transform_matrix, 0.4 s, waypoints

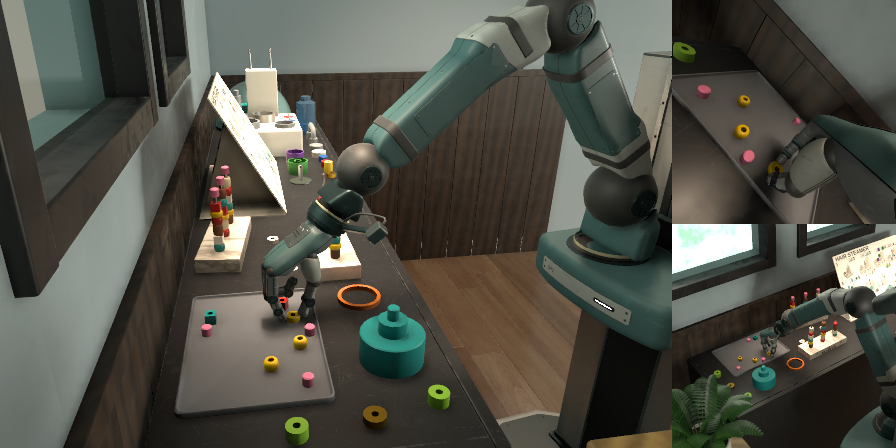R 651 9 19, 0 0 -100, 100 -1 0, 6, tips 15 31 124, 15 61 126, 6 44 74. Base. Camera 802 690 454, -28 -88 -39, -95 31 0
matrix: 0.010 1.000 0.001 0.651 1.000 -0.010 -0.001 0.009 -0.001 0.001 -1.000 0.019; gripper: 0.006; thumb: 0.015 0.031 0.124; index: 0.015 0.061 0.126; middle: 0.006 0.044 0.074
base: 0.000 0.000 0.000

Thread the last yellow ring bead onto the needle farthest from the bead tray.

matrix: 0.014 1.000 -0.001 0.651 1.000 -0.014 -0.002 0.007 -0.002 -0.001 -1.000 0.035; gripper: 0.000; thumb: 0.016 0.042 0.121; index: 0.017 0.051 0.123; middle: 0.006 0.044 0.069
